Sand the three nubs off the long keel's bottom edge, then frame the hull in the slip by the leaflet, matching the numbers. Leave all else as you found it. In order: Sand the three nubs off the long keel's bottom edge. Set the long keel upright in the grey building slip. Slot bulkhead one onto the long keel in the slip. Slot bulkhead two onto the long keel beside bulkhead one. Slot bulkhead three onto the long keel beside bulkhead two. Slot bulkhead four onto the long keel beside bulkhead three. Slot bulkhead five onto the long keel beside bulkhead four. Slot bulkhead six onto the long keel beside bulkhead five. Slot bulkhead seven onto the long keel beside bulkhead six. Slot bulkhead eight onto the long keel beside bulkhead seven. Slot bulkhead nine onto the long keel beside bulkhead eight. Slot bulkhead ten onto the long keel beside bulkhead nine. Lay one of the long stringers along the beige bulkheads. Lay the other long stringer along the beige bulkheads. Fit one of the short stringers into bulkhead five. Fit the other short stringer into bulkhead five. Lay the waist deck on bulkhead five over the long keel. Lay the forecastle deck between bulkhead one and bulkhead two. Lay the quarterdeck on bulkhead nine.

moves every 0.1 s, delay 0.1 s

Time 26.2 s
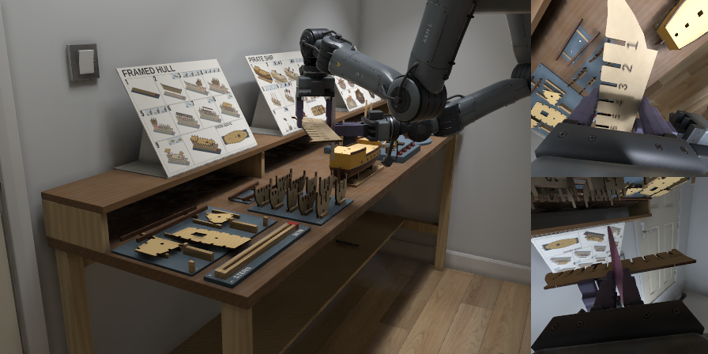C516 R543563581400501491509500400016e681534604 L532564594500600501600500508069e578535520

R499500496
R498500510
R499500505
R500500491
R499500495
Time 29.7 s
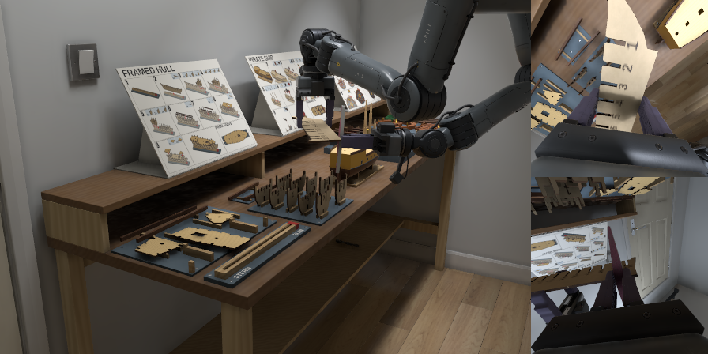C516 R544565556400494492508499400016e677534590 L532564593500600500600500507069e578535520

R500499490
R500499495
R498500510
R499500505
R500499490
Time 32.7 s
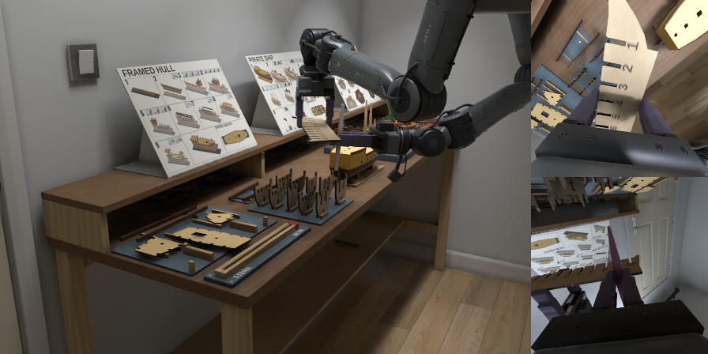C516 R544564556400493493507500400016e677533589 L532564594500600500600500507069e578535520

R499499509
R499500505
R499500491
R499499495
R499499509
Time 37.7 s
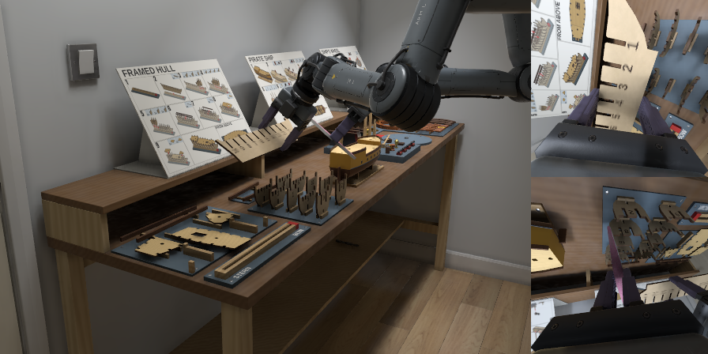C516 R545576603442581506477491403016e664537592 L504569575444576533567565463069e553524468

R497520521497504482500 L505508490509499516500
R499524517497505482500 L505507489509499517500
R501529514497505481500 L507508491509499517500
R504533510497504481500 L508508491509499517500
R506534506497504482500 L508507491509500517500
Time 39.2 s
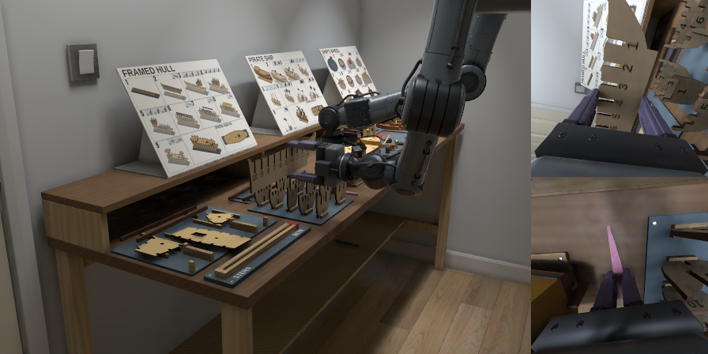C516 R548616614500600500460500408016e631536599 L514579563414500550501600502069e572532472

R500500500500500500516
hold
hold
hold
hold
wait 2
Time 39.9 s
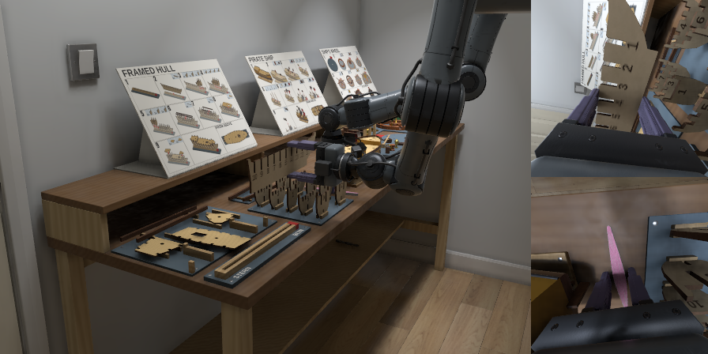C516 R548616614500600500460500408032e631536599 L514579563414500550501600502069e572532472

hold
R500487500
R500474500
R500467500500497500500
R499465500500494500500
R499471500500489499500
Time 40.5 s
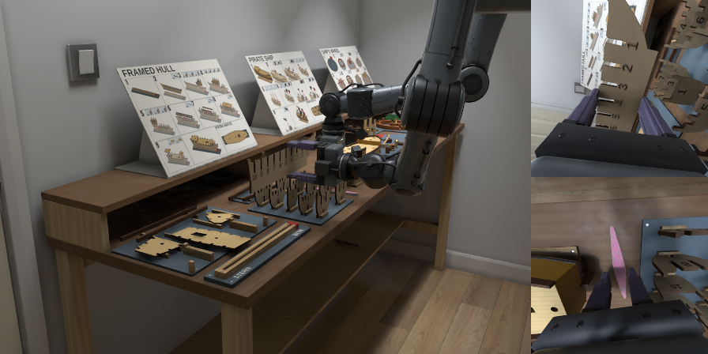C516 R548603614500600501464500407032e635537603 L514579563414500550501600502069e571532472

R499479500500484499500
R500482499500483500500
R500482499500483500500
R499482500500482500500
R498482500500482500500
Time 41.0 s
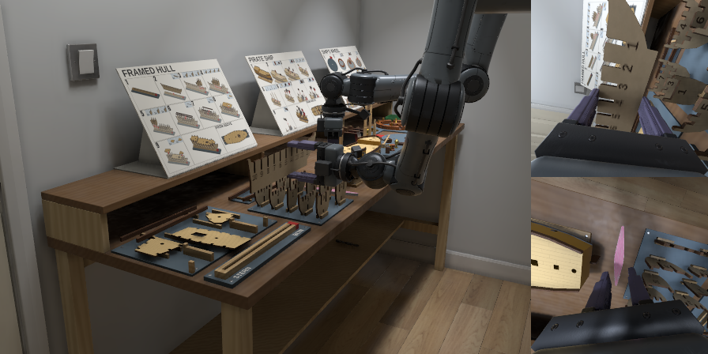C516 R547592614500600501496501400032e637537608 L514579563414500550501600502069e571532472

R499482500500483499500
R499482499499483500500
R499483499499483500500
R499484499500483500500
R498483499500482500500
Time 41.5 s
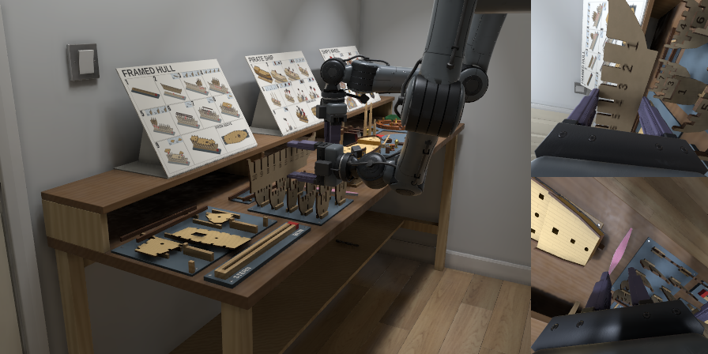C516 R547582614500600500529501404032e636537609 L514579563414500550501600502069e571532472

R498483499500482500500
R499483499500483500500
R499483499500483500500
R498482499500483500500
R498482499500483500500 L501500502
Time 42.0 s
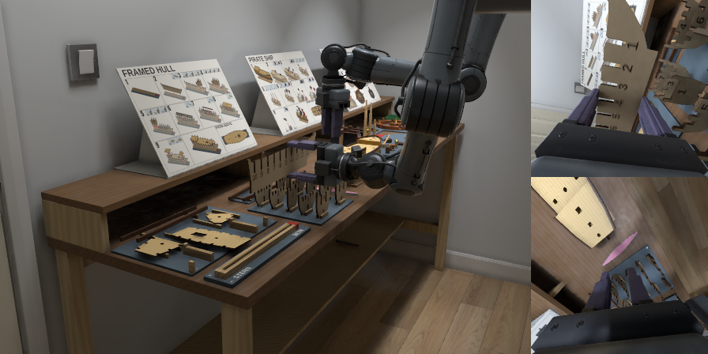C516 R546571613499600500562501421032e635537608 L514579563414500550501600502069e572532472

R499484499500483499500 L507500511e512505507
R499486499500482499500 L513500523e523509514
R498488499500482500500 L520500534e527511524
R497490498500484500500 L524500541e523511532
R496493498500488500500 L526500544e519509538
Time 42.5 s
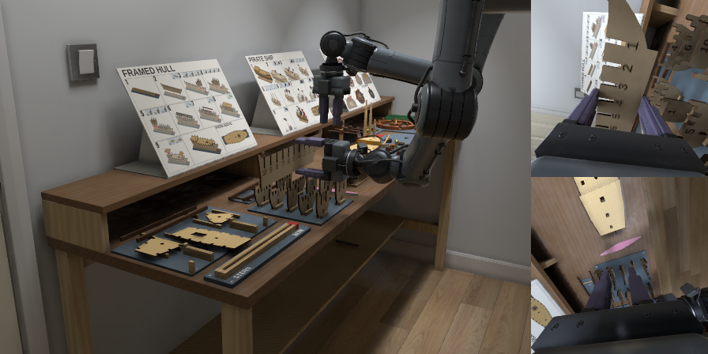C516 R545565612500600500582500443032e631536606 L523579578414500550501600502069e582537483

R496496497500491500500 L525499544e518506540
R497499498500495500500 L525499544e518504542
R499500499 L525500542e522502541
L520500534e523500532
L514500523
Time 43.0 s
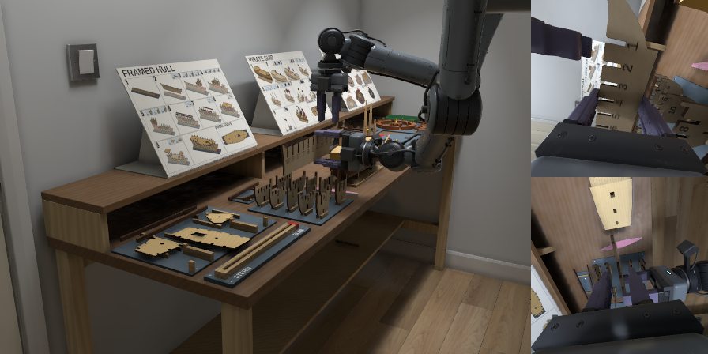C516 R544564612500600500587500450032e630536605 L536579600414500550501600502069e593538504

L507500511
hold
hold
hold
hold
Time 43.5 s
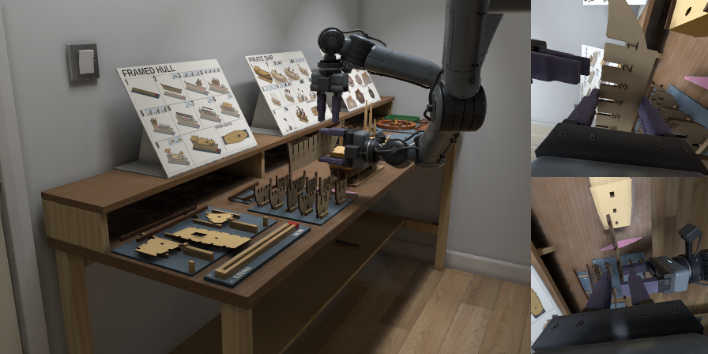C516 R544564611500600500587500450032e630536605 L538579603414500550501600502069e595538507

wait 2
R500509500
R500517501500501500500
R501519501
R500517501499501500500
R500516500
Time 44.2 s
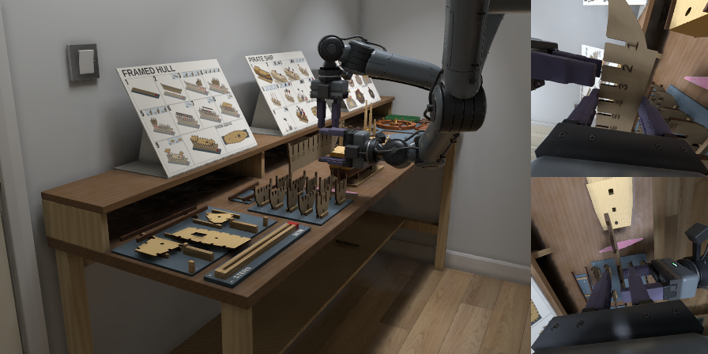C516 R544571612500600500586500449032e632536605 L538579603414500550501600502069e595538507

R500513499500500500500
R500507500
R500502501
hold
hold
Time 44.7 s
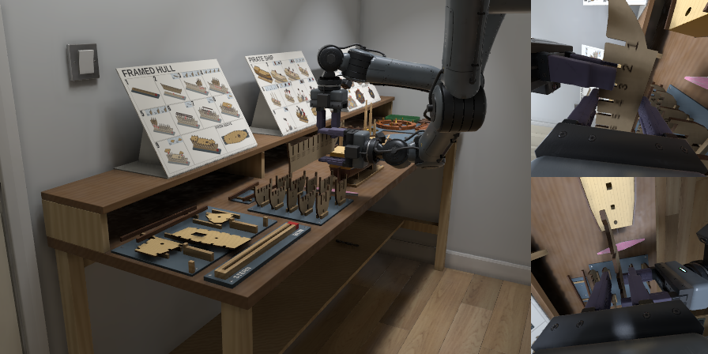C516 R544575612500600500586500449032e633536605 L538579603414500550501600502069e595538507

R500500500500500500468
hold
hold
hold
hold
hold
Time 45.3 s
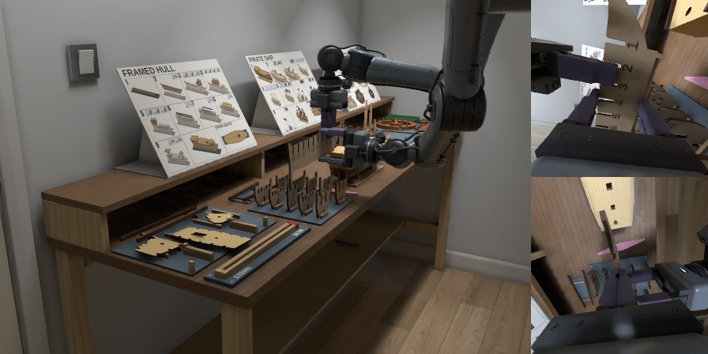C516 R544575612500600500586500449004e633536605 L538579603414500550501600502069e595538507

hold
hold
L500500500500500501515
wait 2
L500500500500500500500
hold
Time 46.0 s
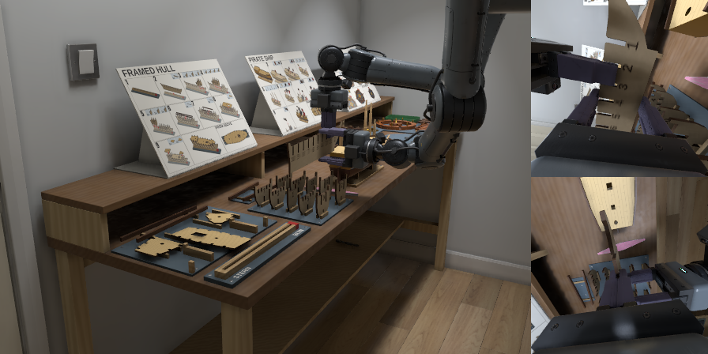C516 R544575612500600500586500449004e633536605 L538579603414500551501600502084e595538507

hold
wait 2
B500502500
B500510500
B501521500
B502533500
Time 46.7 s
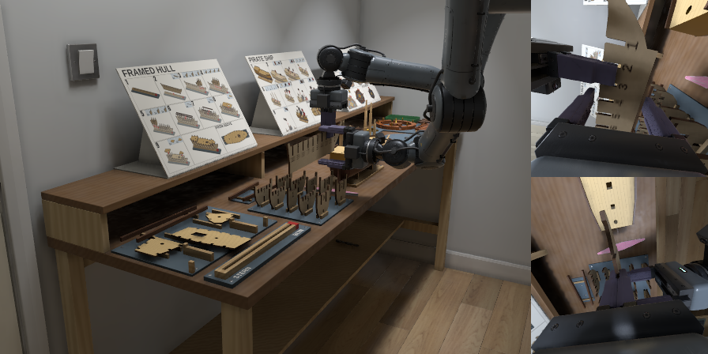C516 R543575610500600500586500449004e630536601 L537579601414500550501600502084e593538503

R499499498 B503543500
B504550500
B504556500
B504561500
B504564500
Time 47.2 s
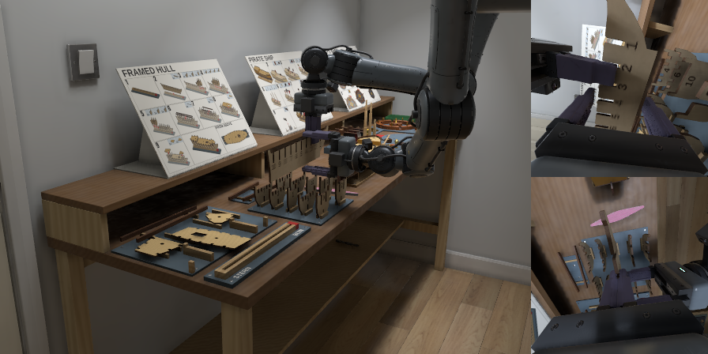C516 R528575587500600500586500449004e614536578 L521579579414500550501600502084e577538479

B504565500
B505564500
B504561500
B504555500
B503548501
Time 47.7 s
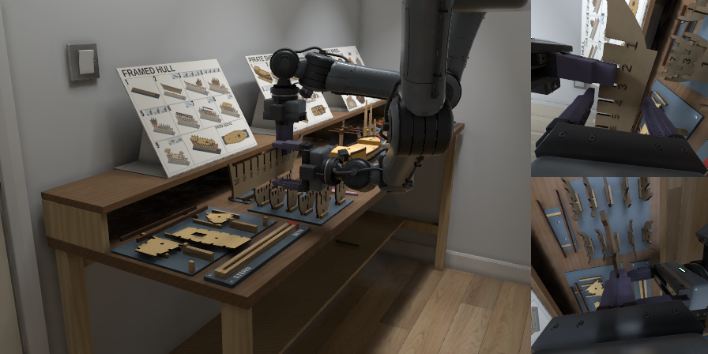C516 R508575558500600500586500449004e595536549 L501579549414500550501600502084e557538451

B503541501
B502532500
B501521499
B501509500
hold
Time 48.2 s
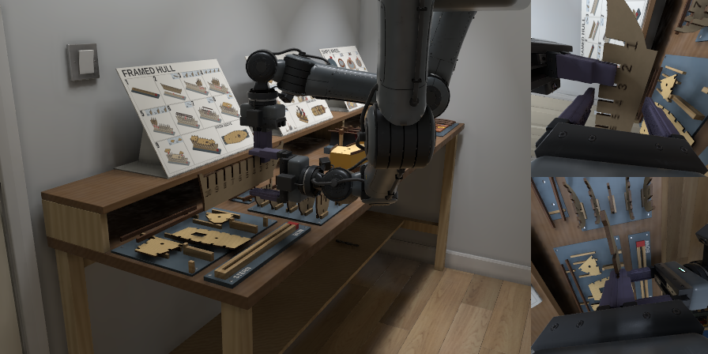C516 R497575542500600500586500449004e586536536 L491579534414500551501600501084e549538438

hold
hold
hold
hold
hold
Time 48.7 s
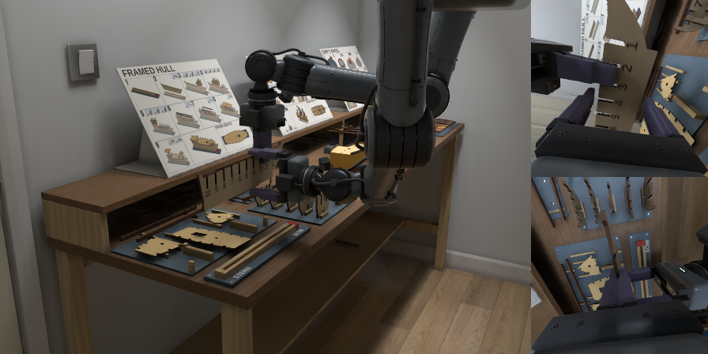C516 R498575543500600500586500449004e587536537 L491579535414500550501600502084e549538438

R500500500 L508500492
L515500484499500498500
L513503479495500492500
L505504479492500488500
L500504478491500486500
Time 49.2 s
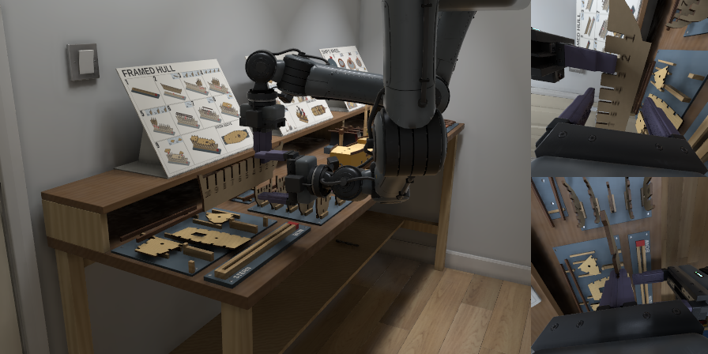C516 R498575543500600500586500449004e586536537 L496580525415516550514599493084e550538426

L499503477491500485500e492497466
L499503476491500485500e491496469
L499504476491500485500
L500504476491500485500
L499503476492500485500
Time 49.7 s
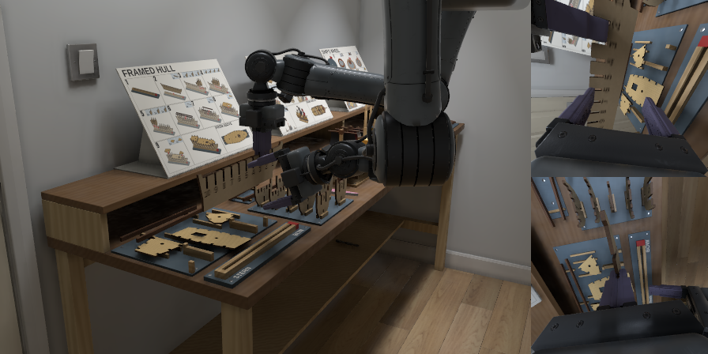C516 R498575543500600500586500449004e586536537 L496582513423545545539589478084e547536410

L499503476492500485500
L499503476491500485500
L500503476491500485500e492495483
R501501498 L500503475491500485500
R506508490 L499503475491500485500
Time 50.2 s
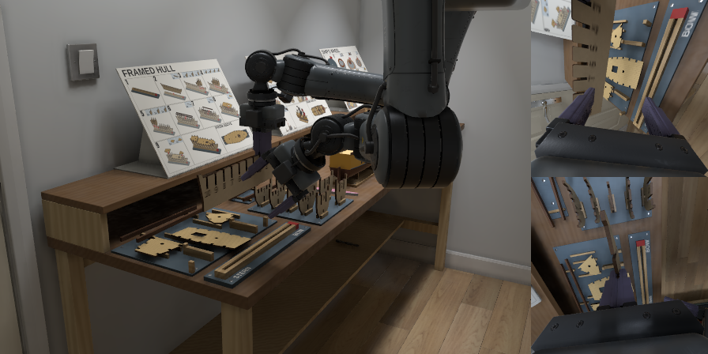C516 R498576542500600500586500449004e587536537 L496583498442574534565567463084e544533399

R513517482499500501500 L501503475491500484500
R519525473 L501502475491500484500
R521530468498500501500 L500502475491500485500
R518530473 L500502476491500485500
R512527482499500501500 L500501476491500485500
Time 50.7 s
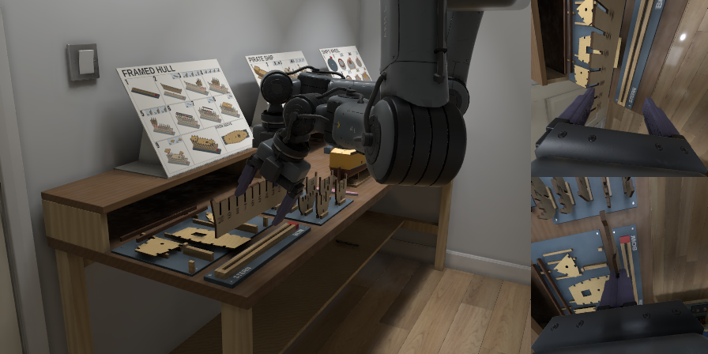C516 R508590528499600498586500449004e598538534 L496585484467592520580538454084e544530392

R506524491 L499501475491500485500
R503521497 L500502474491500485500
R501512499 L500502474491500485500
L499501476491500486500
L499500481493500488500
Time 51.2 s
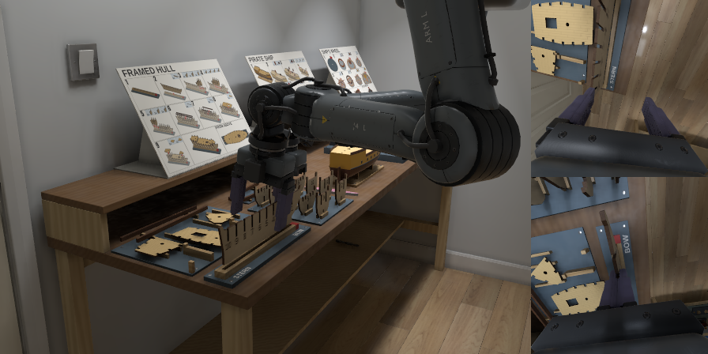C516 R509598526498600498586500449004e600538534 L496585470494600504586507450084e560533402

L499500487495500492500
L500500494497500496500
L500500498
hold
hold
hold
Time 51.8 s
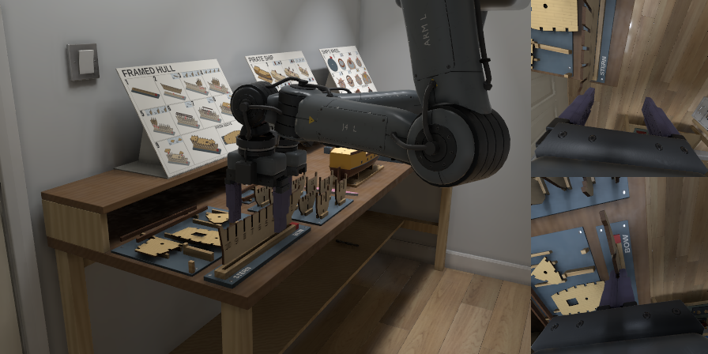C516 R509598526498600498586500449004e600538534 L496585468500600500587500450084e559534405

hold
hold
L500500501
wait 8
R500502501500501500500
R500504502
R500505502
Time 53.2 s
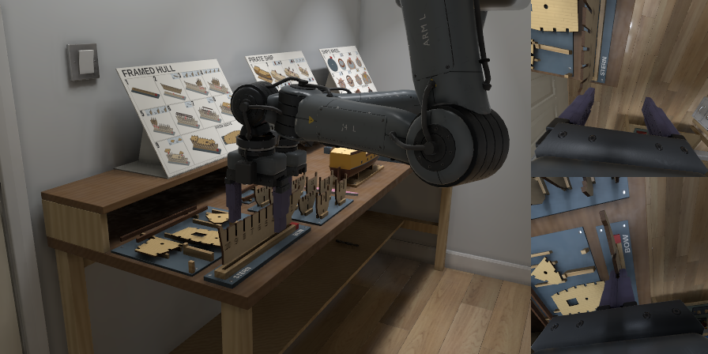C516 R509598527498600498586500448004e600538534 L496585468500600500587500450084e558534405

R500504501499500500500
R500503501
R501502501
R502501502
hold
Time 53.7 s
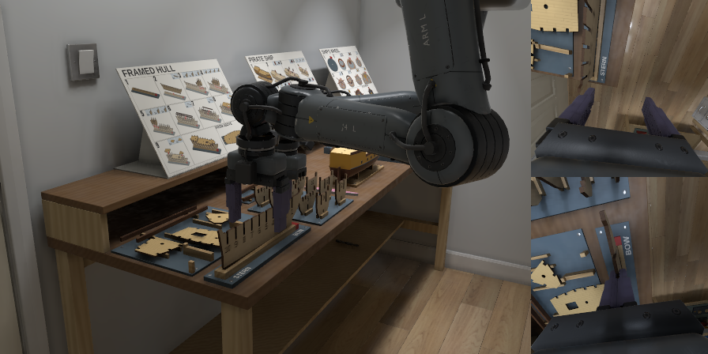C516 R509600527498600497586500448004e600538533 L496585468500600500587500450084e558534405

R501500501501500499500
R500501501502500499500
R500501501502500499500
R500502501502500499500
R500504500
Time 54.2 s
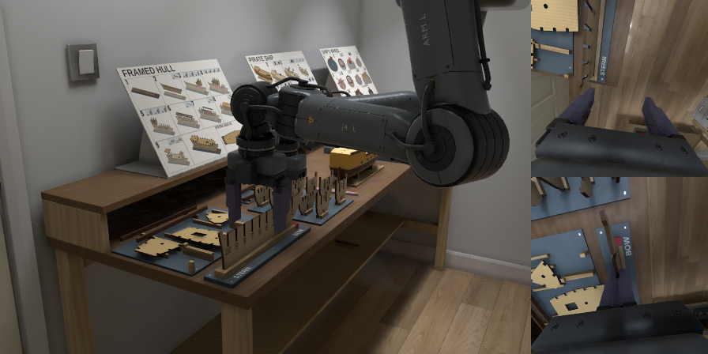C516 R509601527499600499586500449004e599538535 L496585468500600500587500450084e558534405

R500505500
R500504500
R500503501
R500502501
hold
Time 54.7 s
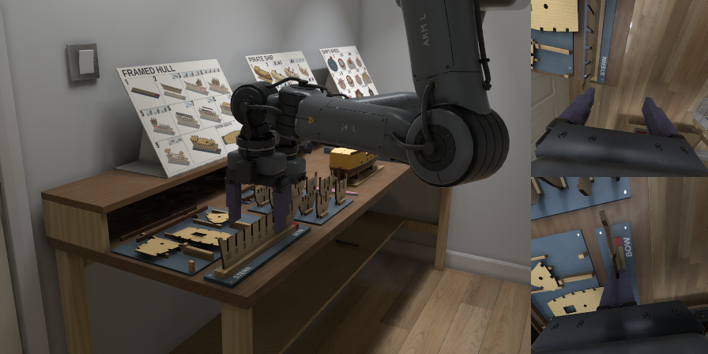C516 R509603527499600499586500449004e599538535 L496585468500600500587500450084e558534405

hold
R500500500500500500512
hold
hold
hold
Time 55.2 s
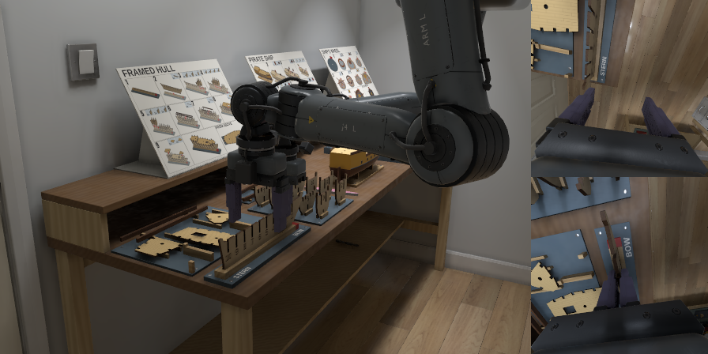C516 R509603527500600499586500449016e599538535 L496585468500600500587500450084e558534405

hold
hold
R500488500 L500500500500500500460
R502476502 L500500500500500500460
R508470509 L500500500500500500460
R517470518 L500500500
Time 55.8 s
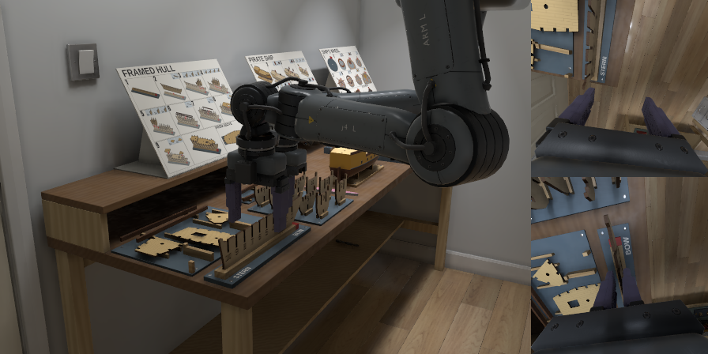C516 R510594529499600499586500449016e601538535 L496585468500600500587500450076e558534405

R525476527 L500500500500500500460
R530484532 L499500502500500500460
R532490534 L496501509500500500469
R533494535 L491502517
R533497536 L486504527500501500500
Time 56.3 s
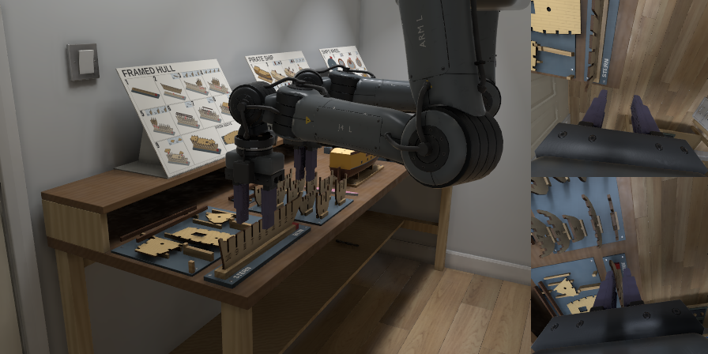C516 R526585546499600499586500449016e616538532 L494586472500600500587500450029e555535407

R533499536 L482505534
R532500536501500499500e519496491 L481505536
R532500535e515496490 L482504533
R532500535e510496485 L486503526500501500500
R530500533e505496484 L491503518
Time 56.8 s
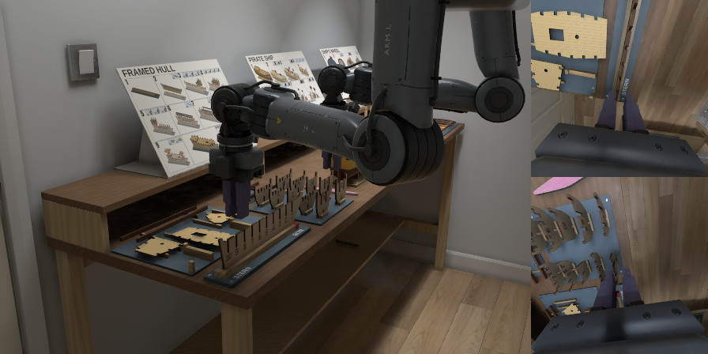C516 R546585568500600499586500449016e625536524 L484588490500600500586500449016e543538422

R524500525500499500500e502498488 L496502509
R517500517e500499493
R509501509e500500498
Re501500501
hold
